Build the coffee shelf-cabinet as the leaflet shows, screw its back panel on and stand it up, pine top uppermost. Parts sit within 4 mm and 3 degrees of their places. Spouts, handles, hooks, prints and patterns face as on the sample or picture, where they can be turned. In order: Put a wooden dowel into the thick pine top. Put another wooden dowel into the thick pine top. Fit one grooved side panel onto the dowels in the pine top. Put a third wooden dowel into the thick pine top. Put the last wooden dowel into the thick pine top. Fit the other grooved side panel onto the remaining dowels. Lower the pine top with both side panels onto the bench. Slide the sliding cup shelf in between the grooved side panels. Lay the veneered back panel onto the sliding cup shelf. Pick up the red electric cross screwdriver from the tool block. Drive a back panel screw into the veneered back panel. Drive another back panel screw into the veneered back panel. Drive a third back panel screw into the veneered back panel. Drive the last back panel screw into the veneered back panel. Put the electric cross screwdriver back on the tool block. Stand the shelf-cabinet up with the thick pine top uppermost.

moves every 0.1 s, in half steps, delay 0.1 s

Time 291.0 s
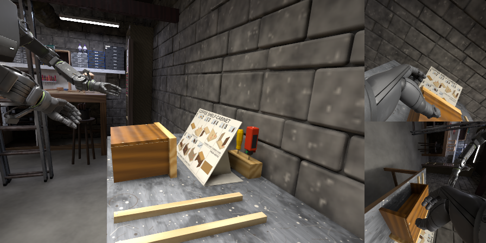C511 R410541416567568529464496593030t512518604i518561605m503561606r490562602l477563592e376469322 L408515525572524434433500426072t512503604i518418605m504418606r490418602l476418589e300473561

R494482481520514540500 L498500499
R492482480520516544500
R492480476521518551500e464494483
R492476471523518559500
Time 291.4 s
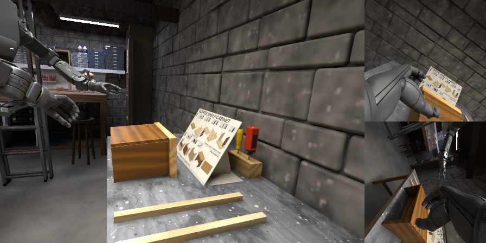C511 R408538412550580533477476594030t512518604i518561605m503561606r490562602l477563592e371466319 L408515525571524434432500427072t512503604i518418605m504418606r490418602l476418589e300473561

R492474469524520562500
R492474469524520567500
R491474470523520568500
R492474471520518569500
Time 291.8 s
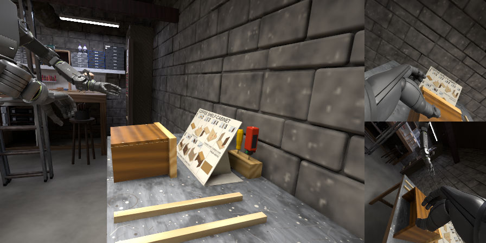C511 R406534408522589540500459591030t512518604i518561605m503561606r490562602l477563592e367463317 L408515525571524434432500427072t512503604i518418605m504418606r490418602l476418589e300473561

R492474471518516568500
R493476469518516568500e541444512
R492476469516516569500e530458516
R490478468512516572500e523468512
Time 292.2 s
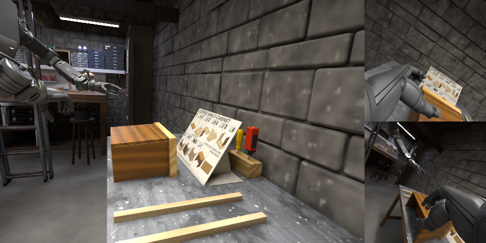C511 R404530403489586550527454584030t512518604i518561605m503561606r490562602l477563592e373453318 L408515525571524434432500427072t512503604i518418605m504418606r490418602l476418589e300473561

R487478468511514574500e525472513
R489480469509512573500
R489480469509510573500
R489480469507510573500
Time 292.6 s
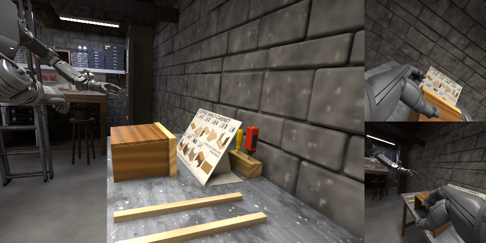C511 R401526398460570558553466578030t512518604i518561605m503561606r490562602l477563592e377447320 L408515524571524434432500427072t512503604i518418605m504418606r490418602l476418589e300473561

R488480471505510573500
R485482472503508572500
R487484473502506569500
R488486476500504561500
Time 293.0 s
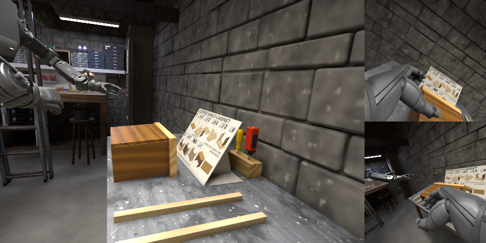C511 R399522393438545564567490573030t512518604i518561605m503561606r490562602l477563592e383444323 L408515525571524434432500427072t512503604i518418605m504418606r490418602l476418589e300473561

R490488481500504547500
R490492488499502531500
hold
hold
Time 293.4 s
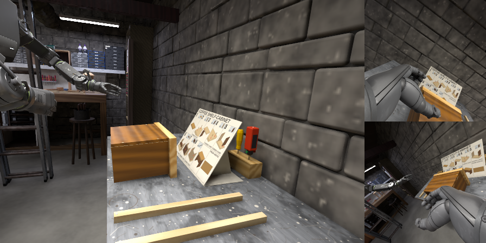C511 R397519389428524565569511572030t512518604i518561605m503561606r490562602l477563592e386442326 L408515525571524434432500427072t512503604i518418605m504418606r490418602l476418589e300473561

R498498499
R498498499500500500500
hold
B502501498
B507504491
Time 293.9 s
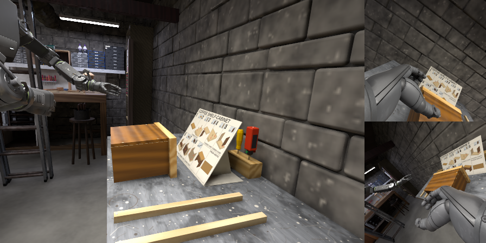C511 R397519389428522565569513571030t512518604i518561605m503561606r490562602l477563592e387442327 L408515525571524434432500427072t512503604i518418605m504418606r490418602l476418589e300473561

B515508482
B524512471
B533515462
B540519454
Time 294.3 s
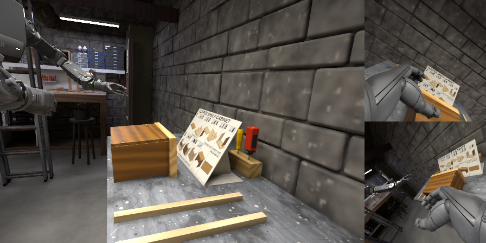C511 R399519389432522570573513567030t512518604i518561605m503561606r490562602l477563592e386442327 L419515523567524430428500431072t512503604i518418605m504418606r490418602l476418589e311473566

B547522447
B552524440
B556525435
B559526431
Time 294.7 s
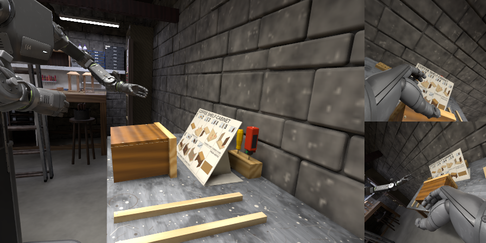C511 R408519390444522580583513554030t512518604i518561605m503561606r490562602l477563592e385442331 L449515520555524420418500443072t512503604i518418605m504418606r490418602l476418589e346473578

B562527429
B563527428
B562527429
B560527431
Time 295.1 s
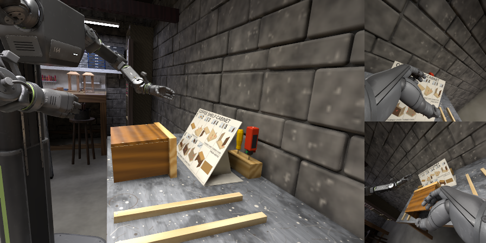C511 R419519389462522590592513536030t512518604i518561605m503561606r490562602l477563592e384442335 L486516507537524410408500462072t512503604i518418605m504418606r490418602l476418589e396473585

B556526434
B552524439
B547521445
B541519452
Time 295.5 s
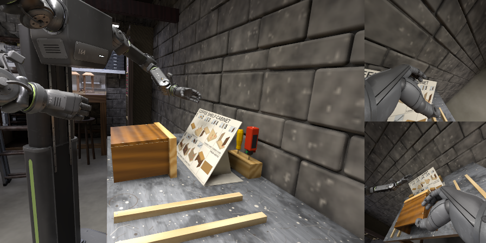C511 R429519386479522595597513518030t512518604i518561605m503561606r490562602l477563592e383442340 L516516489520524405402500480072t512503604i518418605m504418606r490418602l476418589e444473582

B534516461
B526513470
B518508479
B509504489
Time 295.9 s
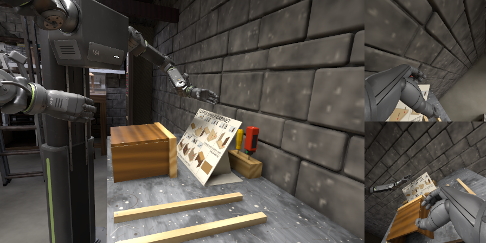C511 R434519383489522597599513508030t512518604i518561605m503561606r490562602l477563592e384442342 L532516476509524403400500490072t512503604i518418605m504418606r490418602l476418589e473473576

hold
hold
hold
hold
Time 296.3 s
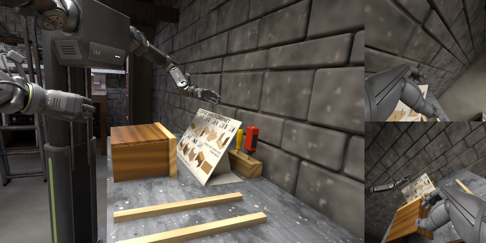C511 R433519382491522597599513507030t512518604i518561605m503561606r490562602l477563592e384442343 L532515475508524403400500491072t512503604i518418605m504418606r490418602l476418589e477473575

hold
hold
Lt500501500i500499500r500502500
Lt500504500i501496500m500497500r500519498l501508503
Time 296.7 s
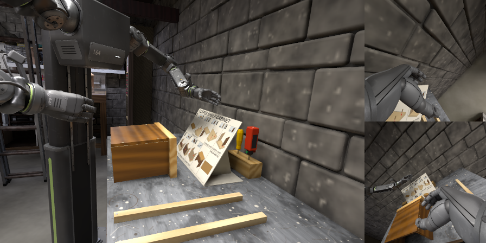C511 R434519382490522597599513507030t512518604i518561605m503561606r490562602l477563592e384442343 L533516475508524403400500491072t512503604i518418605m504418606r490418602l476418589e477473574

Lt501506499i501494499m501494500r501541482l504532501
Lt501506499i502495499m502493500r502544461l506548482
Lr502527458l505539462
Lr501508472l502517464
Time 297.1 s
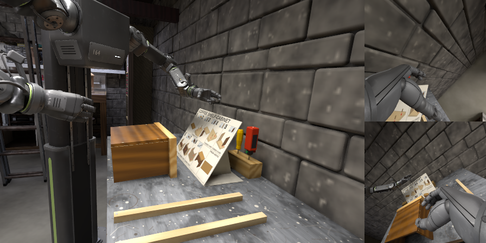C511 R434519382491522597599513507030t512518604i518561605m503561606r490562602l477563592e384442343 L533515475508524403400500491080t513509604i520412605m505412606r491464575l482461582e477473574

Ll500501478
Lr500499497l500499494
L496498503499500502500t500497501i500503501m500503500r500500499l500499496
L496500503494496508500t500492501i500509501m500508500
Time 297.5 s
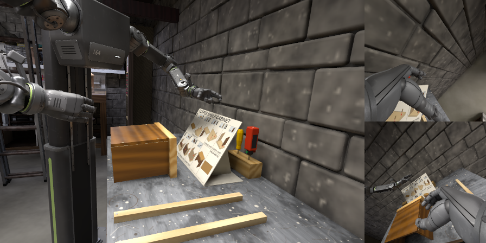C511 R434519382491522597599513507030t512518604i518561605m503561606r490562602l477563592e384442343 L533515475508524403400500491080t513510603i520411604m506411606r492466556l482468552e477473574

L498502504484490517500t500489501i500512501m500511500
L498504504474482529500t500495501i500502500m500502500
L498504504466478539500t500485502i499506501m500507500r500499498l501500499
L499506502461474545500t499497500i500502500m500504500r500499500l501500500
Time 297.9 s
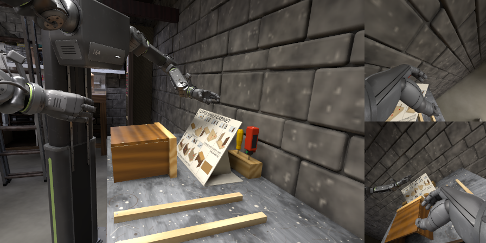C511 R434519382491522597599513507030t512518604i518561605m503561606r490562602l477563592e384442343 L533516475513516402402487485069t513501605i520420606m505419606r492467556l482467550e477474574

L499506502457472548500t500491500i500505500r500500499
L501506503455470547500t501482498i500509500m500509499r500500498l500500498
L502504501455470547500t500504499i500499499m500500499r500500501l500500501
L503504499454470546500t500497499i500503499m500504499r500500501l499500500
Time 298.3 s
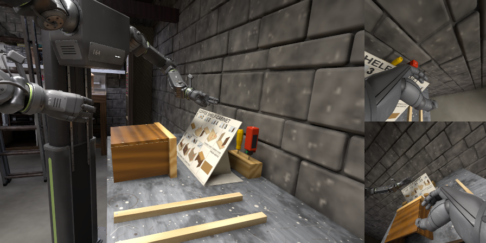C511 R434519382491522597599513507030t512518604i518561605m503561606r490562602l477563592e384442343 L534516475527496404413456477045t513485605i520428606m505427605r492466554l482467549e477477573

L503502499454470546500t499513499i500495499m500495500l500500501
L504504497454468546500
L506502497454468544500
L505502494453466543500m500499500
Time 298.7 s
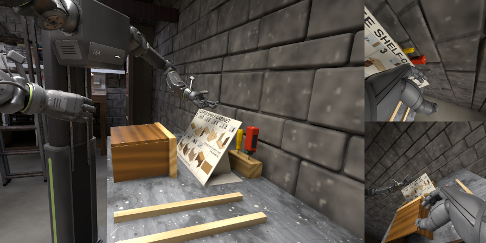C511 R434519382491522597599513507030t512518604i518561605m503561606r490562602l477563592e384442343 L535516475545482412431431478057t512495605i520425605m505424605r492466555l482467550e477480572

L507498495453466543500
L508498493451466542500
L511496492452464540500
L514498491453464538500
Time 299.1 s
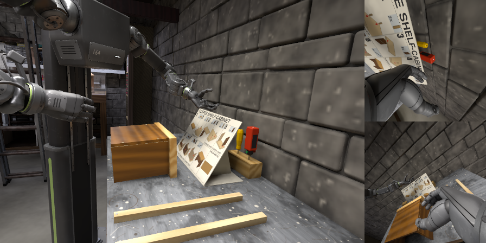C511 R434519382491522597599513507030t512518604i518561605m503561606r490562602l477563592e384442343 L538516474569474433458410492062t512498604i520424605m505423605r492466555l482467550e477485568

L514496491453462538500
L516496490451462538500
L515494490451462538500
L517494489452460536500
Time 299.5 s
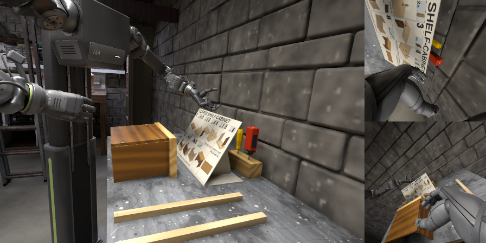C511 R434519382491522597599513507030t512518604i518561605m503561606r490562602l477563592e384442343 L541516473588476459479403512062t512498604i520424605m505423605r492466555l482467550e478491563

L519492490453460534500
L522492489451458533500
L523492490452456531500
L524490488452456531500
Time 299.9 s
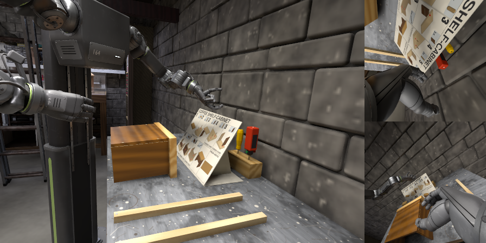C511 R434519382491522597599513507030t512518604i518561605m503561606r490562602l477563592e384442343 L545515472598488487493407537062t512498604i520424605m505423605r492466555l482467550e480497556

L526490489453454530500
L526490489452454527500
L528490490452452527500
L528488490453452525500
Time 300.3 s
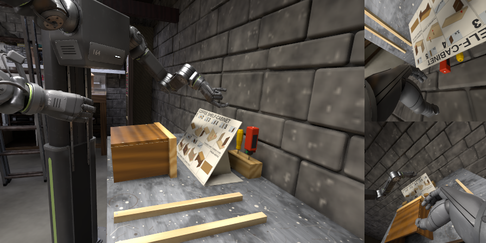C511 R434519382491522597599513507030t512518604i518561605m503561606r490562602l477563592e384442343 L550514471599506516495421561062t512498604i520424605m505423605r492466555l482467550e481503546

L530488491454452523500
L531490492452450522500
L531488489453452521500e533486450
L528488490459456517500e575424494
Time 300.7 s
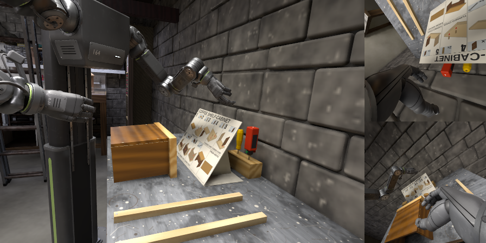C511 R434519382491522597599513507030t512518604i518561605m503561606r490562602l477563592e384442343 L555513470588528539485439578062t512498604i520424605m505423605r492466555l482467550e482507534

L527490496466458514500e591388520
L529494504466458514500e582386520
L533494506463454515500e562406503
L533490502459450514500e549422487
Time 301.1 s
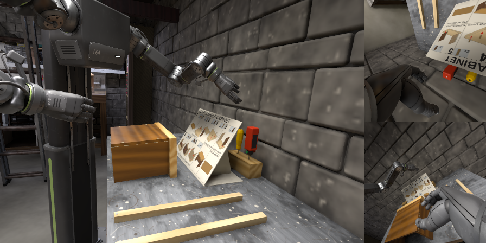C511 R434519382491522597599513507030t512518604i518561605m503561606r490562602l477563592e384442343 L560513468573545552468455583062t512498604i520424605m505423605r492466555l482467550e495493533

L534488500457446514500e538436479
L535490498455444513500e529450475
L535490498455444513500e524458472
L536490501456444511500e519466472
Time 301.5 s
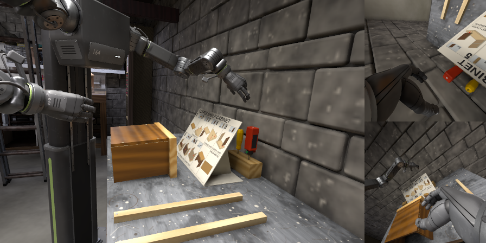C511 R434519382491522597599513507030t512518604i518561605m503561606r490562602l477563592e384442343 L565512468550564558444472578062t512498604i520424605m505423605r492466555l482467550e502481531

L535490502455442508500e517470473
L536492505457442505500e512478472
L534492504457442505500e512478472
L535494507460442504500e509480473
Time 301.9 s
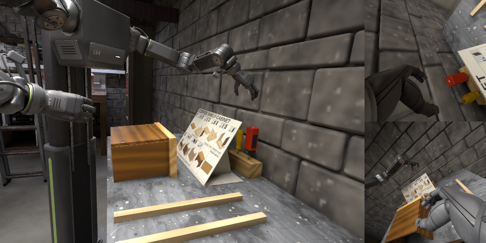C511 R434519382491522597599513507030t512518604i518561605m503561606r490562602l477563592e384442343 L571511468527581553421487560062t512498604i520424605m505423605r492466555l482467550e505476526

L533494506458442503500e509482473
L531494510459440501500e507488474
L530494511460440499500e506488476
L530496511461440497500e505490478
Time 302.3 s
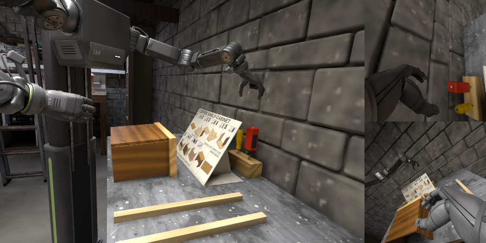C511 R434519382491522597599513507030t512518604i518561605m503561606r490562602l477563592e384442343 L577511468509592537405497530062t512498604i520424605m505423605r492466555l482467550e507473522

L529496513461440497500e504490479
L528496515461440497500e503492481
L526498516463442497500e502494483
L521500516468448497500e501496485
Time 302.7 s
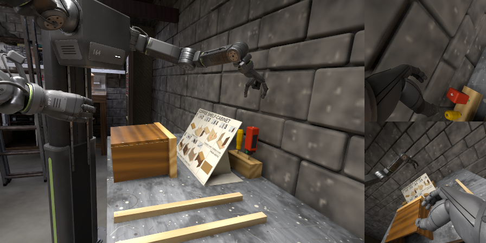C511 R434519382491522597599513507030t512518604i518561605m503561606r490562602l477563592e384442343 L582510469500599516400501494062t512498604i520424605m505423605r492466555l482467550e508471519

L516500513475458496500e500500487
L511498510481470497500e501498489
hold
hold
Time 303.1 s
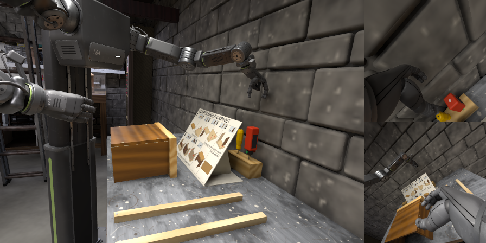C511 R434519382491522597599513507030t512518604i518561605m503561606r490562602l477563592e384442343 L585511471499600501405500470062t512498604i520424605m505423605r492466555l482467550e508470517

L499498502498498499500
hold
hold
R498500504 L498500504
R498510504e503512499 L498510504e500512496
